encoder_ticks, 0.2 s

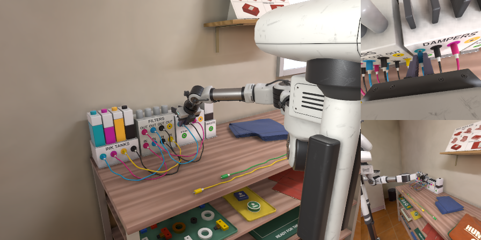R joints 47 97 -96 81 -110 53 43, 975 -68 128, 66 0 -75, 1 -100 1, 13. Torso joints 620. Base. Camera -79 507 532, 84 -45 -31, -49 -87 -6
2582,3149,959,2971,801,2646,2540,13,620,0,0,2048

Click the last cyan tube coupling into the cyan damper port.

2563,3143,958,2938,807,2641,2523,0,620,0,0,2048
